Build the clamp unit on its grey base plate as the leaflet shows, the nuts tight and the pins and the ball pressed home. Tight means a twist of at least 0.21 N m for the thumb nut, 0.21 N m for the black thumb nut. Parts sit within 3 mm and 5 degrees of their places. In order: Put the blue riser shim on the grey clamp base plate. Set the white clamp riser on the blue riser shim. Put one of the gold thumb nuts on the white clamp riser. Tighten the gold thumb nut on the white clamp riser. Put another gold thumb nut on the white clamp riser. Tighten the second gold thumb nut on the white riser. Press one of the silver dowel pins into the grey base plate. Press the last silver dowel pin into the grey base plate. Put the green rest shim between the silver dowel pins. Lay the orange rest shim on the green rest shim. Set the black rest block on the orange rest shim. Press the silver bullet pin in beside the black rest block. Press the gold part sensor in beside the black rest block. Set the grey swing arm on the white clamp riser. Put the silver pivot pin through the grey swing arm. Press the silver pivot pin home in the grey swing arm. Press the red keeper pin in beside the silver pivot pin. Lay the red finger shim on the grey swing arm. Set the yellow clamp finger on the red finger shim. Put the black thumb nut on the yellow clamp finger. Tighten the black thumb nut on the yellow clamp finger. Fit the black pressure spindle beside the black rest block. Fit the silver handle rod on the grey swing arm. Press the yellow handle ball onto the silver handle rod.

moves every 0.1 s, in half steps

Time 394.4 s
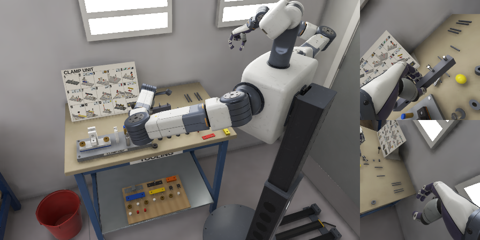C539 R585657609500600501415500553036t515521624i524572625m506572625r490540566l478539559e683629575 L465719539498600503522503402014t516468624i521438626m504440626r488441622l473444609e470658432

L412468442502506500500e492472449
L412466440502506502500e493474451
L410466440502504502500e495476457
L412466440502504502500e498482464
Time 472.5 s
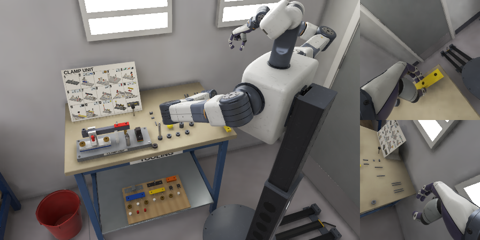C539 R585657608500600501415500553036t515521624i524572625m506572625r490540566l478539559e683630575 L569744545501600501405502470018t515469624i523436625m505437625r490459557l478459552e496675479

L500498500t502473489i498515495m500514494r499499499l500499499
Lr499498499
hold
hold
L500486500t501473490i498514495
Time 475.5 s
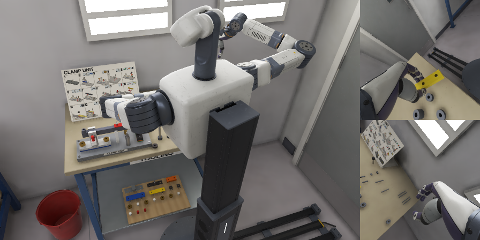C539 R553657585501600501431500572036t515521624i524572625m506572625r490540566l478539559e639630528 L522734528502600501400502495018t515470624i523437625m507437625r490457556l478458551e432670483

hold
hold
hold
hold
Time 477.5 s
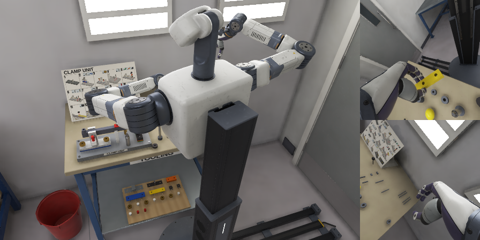C539 R552657584500600501432500573036t515521624i524572625m506572625r490540566l478539559e639630527 L499718524501600500405501530018t515470624i524436625m506437625r490457556l478458551e419661478

L419476487498538502500e475476487
L419474487498538502500e477476487
L417474487498540500500e477474487
L415476484498540500500t502475491
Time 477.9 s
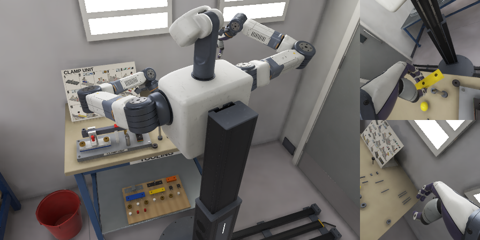C539 R552657584500600501432500573036t515521624i524572625m506572625r490540566l478539559e639630527 L483713521501600499416501555018t516470624i524436625m507436625r490457556l478458551e414656475

L417476487498538502500
L417476487498538502500i498512496m498513494
L417474487498538502500
L417474487498538502500t502475491e481470488
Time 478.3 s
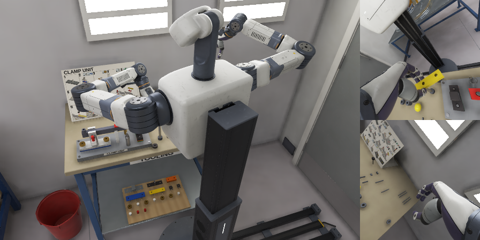C539 R552657584500600501432500573036t515521624i524572625m506572625r490540566l478539559e639630527 L466708518501600499434501575018t515470624i524437625m505437625r490457556l478458551e410652472

L419476485498538502500e481470486
L419478485498538500500t503474490e481466486
L421484487498538500500e485454492
L427492490498534502500e488444497
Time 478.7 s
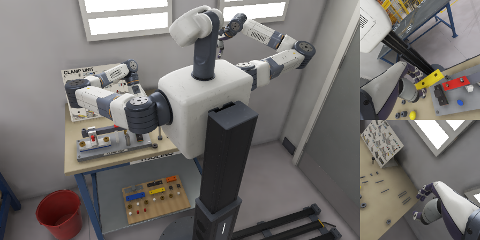C539 R552657584500600501432500573036t515521624i524572625m506572625r490540566l478539559e639629527 L449703515501600498456502590018t515470624i524437625m505437625r490457556l478458551e406645470

L435502491500530502500t503473489i498513495e490444497
L453516491500522502500e494464497
L468528494500516500500e500488502
L482528496t503472489i498514495m500514494
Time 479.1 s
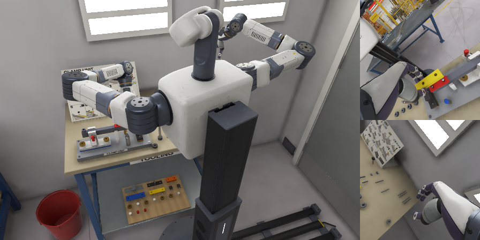C539 R552657584500600501432500573036t515521624i524572625m506572625r490540566l478539559e639630528 L439706513500600498472502596018t515470624i523436625m505437625r490457556l478458551e405637469

L494520499t503471488i498515495m500515493
L500512500
L502504500500500502500
hold
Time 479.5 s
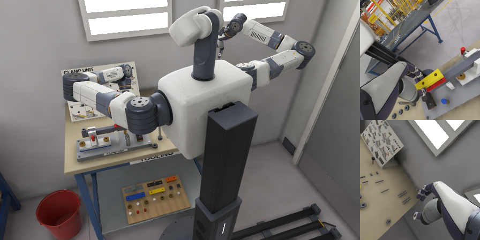C539 R552657584500600501432500573036t515521624i524572625m506572625r490540566l478539559e639630528 L438709513499600498473502596018t515470624i523436625m505437625r490457556l478458551e405639469

hold
hold
L500502500
L502506500t502472489m500514494
hold
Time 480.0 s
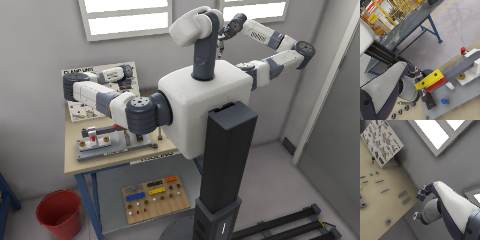C539 R552657584500600501432500573036t515521624i524572625m506572625r490540566l478539559e639630528 L438710513499600498473502596018t515470624i523436625m505437625r490457556l478458551e405639469

hold
L500500500502500498500
hold
L500500500500500500500
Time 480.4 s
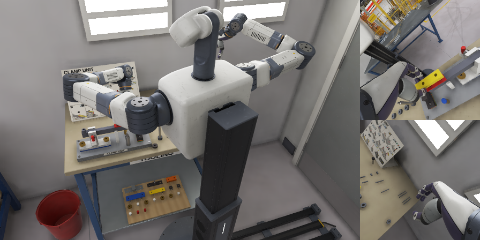C539 R552657584500600501432500573036t515521624i524572625m506572625r490540566l478539559e639630528 L438710513500600498473502596018t515470624i523437625m505437625r490457556l478458551e405639469

hold
hold
Lt501473489i499514495
hold
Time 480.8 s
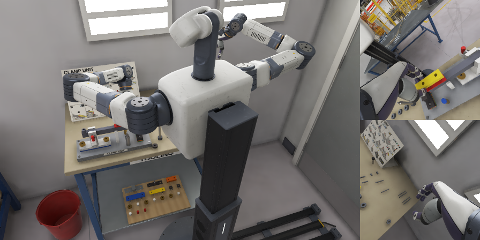C539 R552657584500600501432500573036t515521624i524572625m506572625r490540566l478539559e639630528 L438710513499600498473502596018t515470624i524437625m505437625r490457556l478458551e405639469

L500500500500498498500
L500504500
L500510500500498500500
L500512500
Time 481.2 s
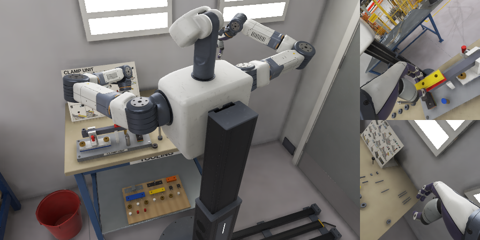C539 R552657584500600501432500573036t515521624i524572625m506572625r490540566l478539559e639630528 L438711513500600498472502596018t514470624i524437625m506437625r490457556l478458551e405640469

L500512500
L500512500
L500512500t504473490i497512496
L500514500
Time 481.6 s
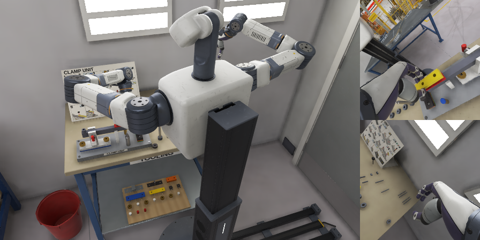C539 R552657584500600501432500573036t515521624i524572625m506572625r490540566l478539559e639630528 L438713513500600498472502596018t514470624i524437625m506436625r490457556l478458551e406641470

L500514500
L500514500
L498514500
L498514500
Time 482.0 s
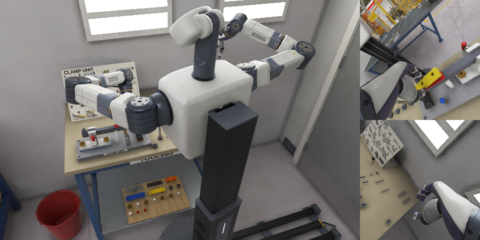C539 R553657584500600501432500573036t515521624i524572625m506572625r490540566l478539559e639630528 L439716513500600498472502596018t514470624i523437625m505437625r490457556l478458551e406643470

Lt503472489i499514496m500515493
L498500500
hold
hold
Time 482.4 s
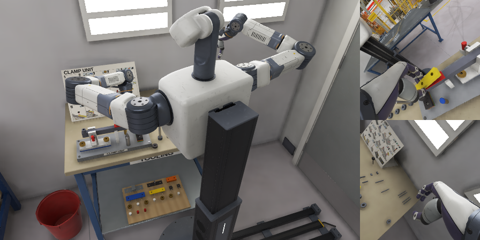C539 R553657584500600501432500573036t515521624i524572625m506572625r490540566l478539559e639630528 L439716513500600498472502596018t514470624i524437625m506436625r490457556l478458551e406643470

hold
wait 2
L496496500500500496500
L496490500503500494500t503473490i498513495m499514493
L494488499503498490500
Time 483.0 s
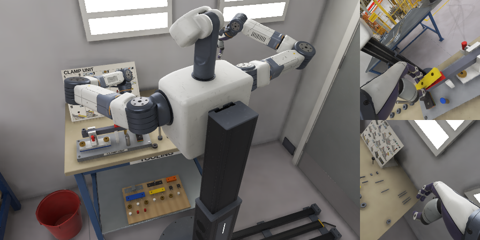C539 R553657584500600501432500573036t515521624i524572625m506572625r490540566l478539559e639630528 L439715513502600499472502596018t514470624i524437625m506437625r490457556l478458551e405643469

L494490499503498488500t503474490
L494492499504500486500
L496492500506500487500t504472489
L496494500504500486500
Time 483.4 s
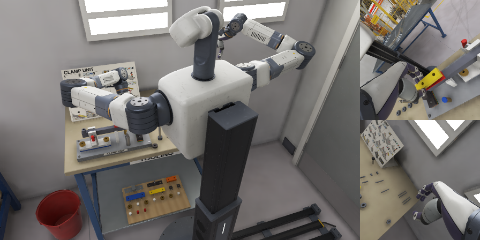C539 R552657584500600501432500573036t515521624i524572625m506572625r490540566l478539559e639630528 L438713513511599502471501596018t515470624i524437625m505437625r490457556l478458551e403643466

L496494500504498486500
L496494500504498484500
L496494500504498484500
L496494500504500486500
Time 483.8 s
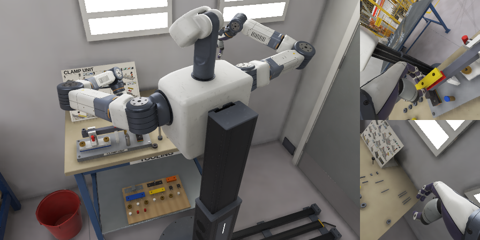C539 R552657584500600501432500573036t515521624i524572625m506572625r490540566l478539559e639630528 L438712513522597504470502595018t515470624i524437625m505437625r490457556l478458551e401644463

L496492500506500487500
L498494498504500486500
L498494498503498488500t503471488i498514495m500514493
L498496500503498490500
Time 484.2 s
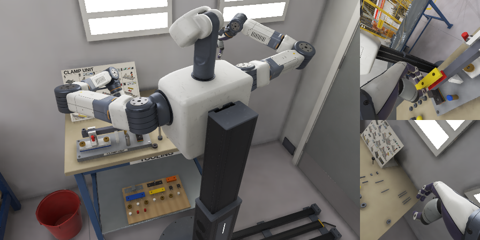C539 R552657584500600501432500573036t515521624i524572625m506572625r490540566l478539559e639630528 L437711513530595507470502595018t515470624i524437625m506437625r490457556l478458551e400645460

L498496500
L500498500500500498500
hold
hold
hold
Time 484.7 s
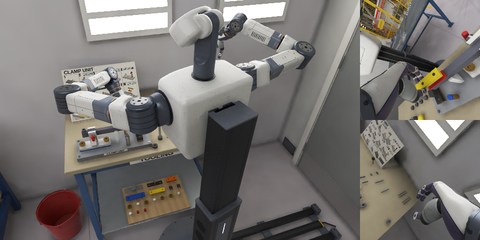C539 R552657584500600501432500573036t515521624i524572625m506572625r490540566l478539559e639630528 L438711513532594508470502595018t515470624i524437625m506437625r490457556l478458551e400646459

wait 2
L500500500500500502500
L500502500
L502502500500502504500
L502502500500502504500
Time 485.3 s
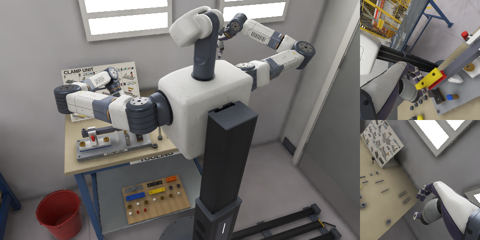C539 R552657584500600501432500573036t515521624i524572625m506572625r490540566l478539559e639630528 L437711513530595508470502595018t515470624i524437625m506437625r490457556l478458551e400646459

L502502500499500506500
Le501490506
L502502498500500504500
L502502498500502504500
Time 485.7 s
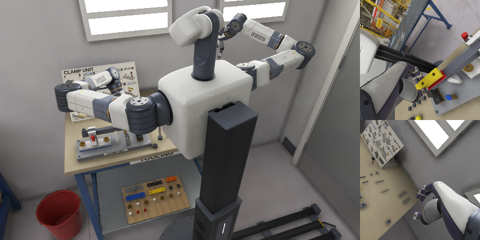C539 R552657584500600501432500573036t515521624i524572625m506572625r490540566l478539559e639630528 L438712513527596507470501595018t515470624i524437625m506437625r490457556l478458551e400644460

L502504500499502506500
hold
L500502500500500504500
L500502498500500504500
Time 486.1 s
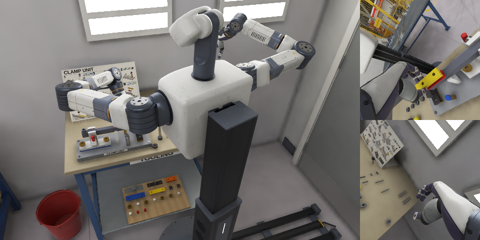C539 R552657584500600501432500573036t515521624i524572625m506572625r490540566l478539559e639630528 L438712513524597507471501596018t515470624i524437625m506437625r490457556l478458551e400644461

L502502500500500504500
L502502500500500504500
L502502500499500506500
L500504500
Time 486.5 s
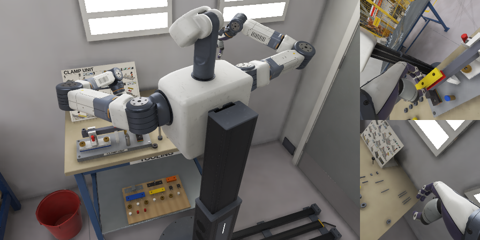C539 R552657584500600501432500573036t515521624i524572625m506572625r490540566l478539559e639630528 L438713513521598506471500596018t515470624i524437625m506437625r490457556l478458551e401644462

L500508500
L500510500
L500512500
L500512500
